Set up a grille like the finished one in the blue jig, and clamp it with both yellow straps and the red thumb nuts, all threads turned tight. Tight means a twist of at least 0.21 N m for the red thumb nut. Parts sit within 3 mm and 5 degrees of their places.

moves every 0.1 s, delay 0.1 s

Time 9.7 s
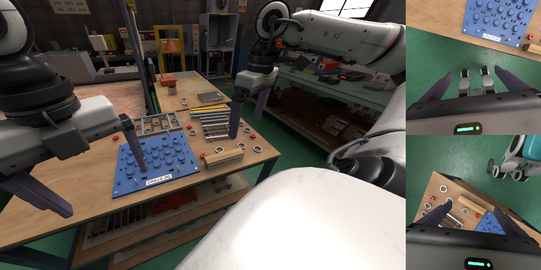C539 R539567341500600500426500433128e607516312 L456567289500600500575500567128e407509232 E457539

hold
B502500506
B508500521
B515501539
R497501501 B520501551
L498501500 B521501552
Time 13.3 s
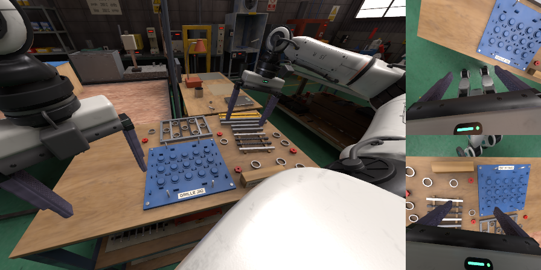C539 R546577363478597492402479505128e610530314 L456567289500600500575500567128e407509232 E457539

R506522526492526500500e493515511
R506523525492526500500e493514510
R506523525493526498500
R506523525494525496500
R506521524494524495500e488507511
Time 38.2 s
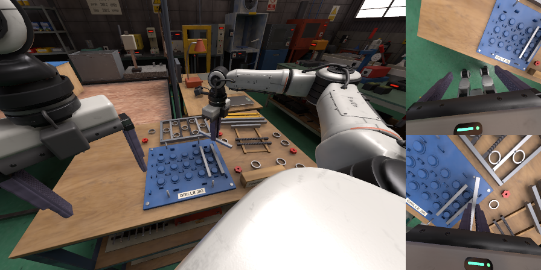C539 R516603367500600500567499574011e584532335 L456567289500600500575500567128e407509232 E457539

R451499473500523501500e463487510
R451499473500523501500
R451499474500523501500
R450499474500520501500
R452501473500517500500
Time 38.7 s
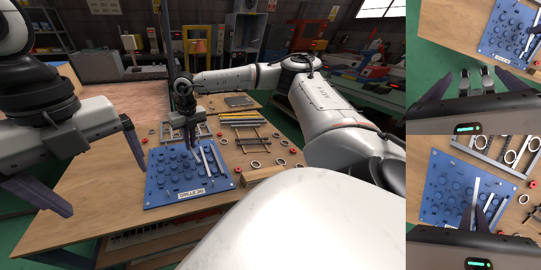C539 R486604352500600500593500536011e557526342 L456567289500600500575500567128e407509232 E457539

R455510475500512500500
R462519479500507501500
R476523487500503501500
R490521495
R499514500
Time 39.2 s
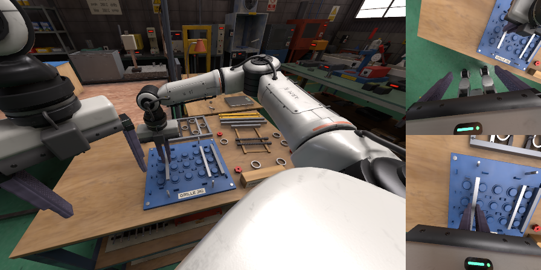C539 R467611342501600500598499521011e540528342 L456567289500600500575500567128e407509232 E457539

R501506501
hold
R500500500
hold
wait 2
R500500500
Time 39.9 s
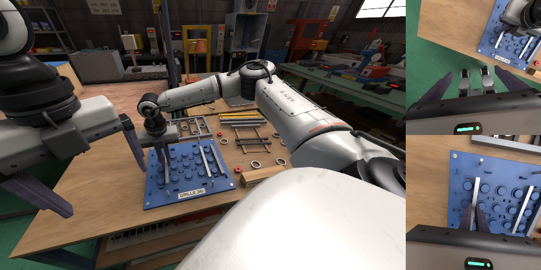C539 R466615342500600500598500521011e540530342 L456567289500600500575500567128e407509232 E457539

R501503500e500499500
R501505501e500500500
R500505501e500501500
R500505500e499502500
R500505500e499501500
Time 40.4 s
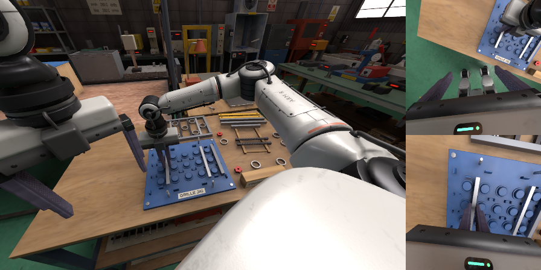C540 R467617342500600500598500521011e539531342 L456567289500600500575500567128e407509232 E457539

R500504500
R500503500
R500502500
hold
hold
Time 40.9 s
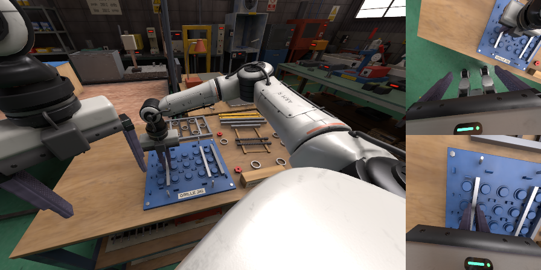C539 R467619342500600500598500521011e539531342 L456567289500600500575500567128e407509232 E457539

R500500500500500500510
R500500500500500500505
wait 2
R500499500
R500495500
R501488500
R504477501
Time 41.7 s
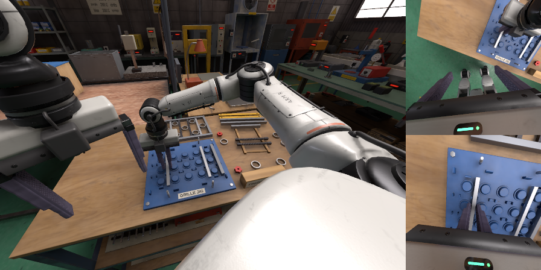C539 R467618342500600500598500521016e539531342 L456567289500600500575500567128e407509232 E457539

R510469504500499500510
R525473511500494500500
R540483518500489500500
R549493523499484500500
R551498523499480499500
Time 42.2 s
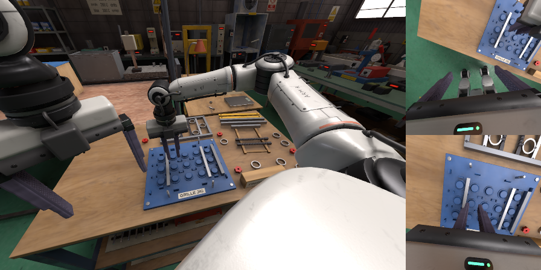C539 R477606346500600501596500529026e552527342 L456567289500600500575500567128e407509232 E457539

R551500523500478499500
R551500523500476500500e545506491
R551500523500476499500e544505488
R551500523500476499500
R551500523500476499500
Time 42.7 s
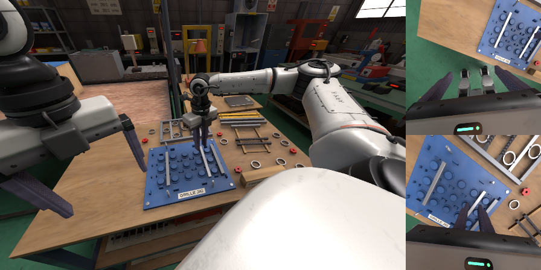C539 R505605358499600500576500565026e577530338 L456567289500600500575500567128e407509232 E457539

R551500524500476499500
R551500523500476500500
R551500523500476500500
R551500523501476499500
R551501523501476499500
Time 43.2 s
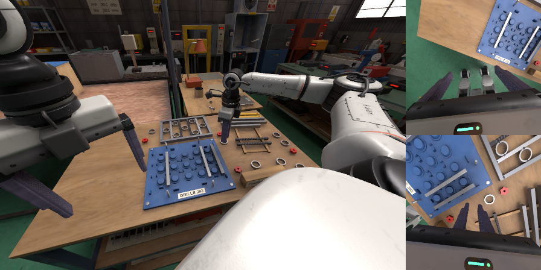C539 R533605370499600500540501592026e596536328 L456567289500600500575500567128e407509232 E457539

R551501523500477499500
R550500523500480499500
R549503523500484499500
R547506522500489500500
R533511515501494500500
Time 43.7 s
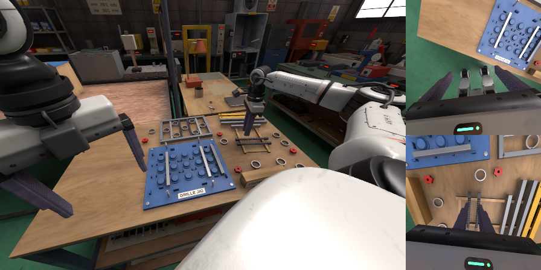C539 R561606382500600500502500600026e605540321 L456567289500600500575500567128e407509232 E457539

R518516508
R506513504
R501507501
hold
hold
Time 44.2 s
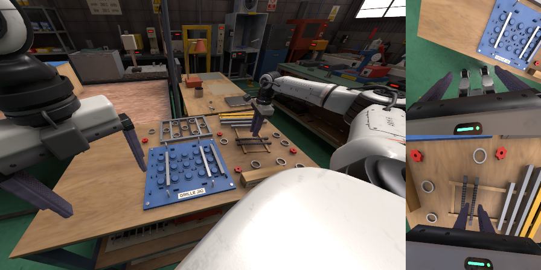C539 R571612387500600500497500600026e606541320 L456567289500600500575500567128e407509232 E457539

hold
hold
hold
R500503500
R500507501
R499513501
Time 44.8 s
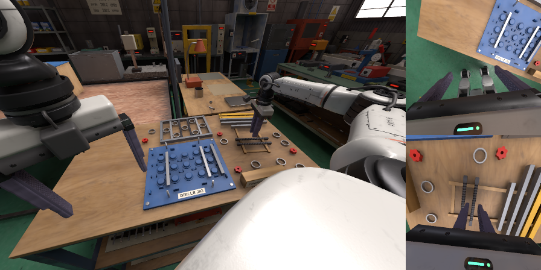C539 R571613386500600500497500600026e606541320 L456567289500600500575500567128e407509232 E457539

R499517500
R500515500
R501511500
R501506500
R500503500
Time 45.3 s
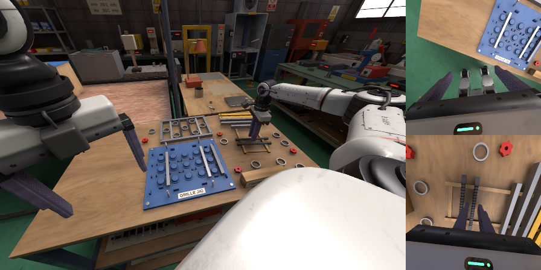C539 R571620387500600500497500600026e605541320 L456567289500600500575500567128e407509232 E457539

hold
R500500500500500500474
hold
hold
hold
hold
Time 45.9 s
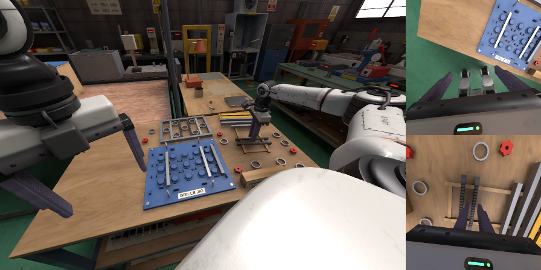C539 R571620387500600500497500600014e605541320 L456567289500600500575500567128e407509232 E457539

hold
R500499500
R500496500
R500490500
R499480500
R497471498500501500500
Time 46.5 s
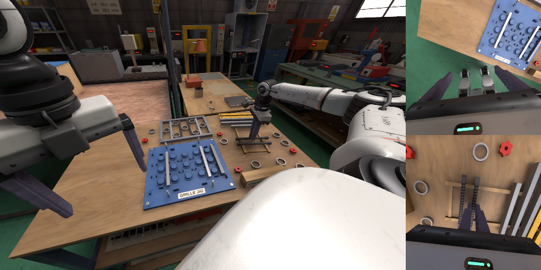C540 R571618387500600500497500600011e606541320 L456567289500600500575500567128e407509232 E457539

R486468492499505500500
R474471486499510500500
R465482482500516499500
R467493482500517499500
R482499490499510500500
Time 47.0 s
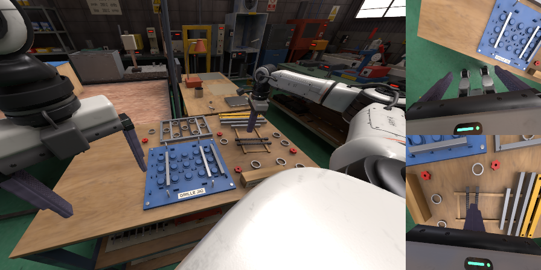C539 R559604381500600501515499599000e605540321 L456567289500600500575500567128e407509232 E457539

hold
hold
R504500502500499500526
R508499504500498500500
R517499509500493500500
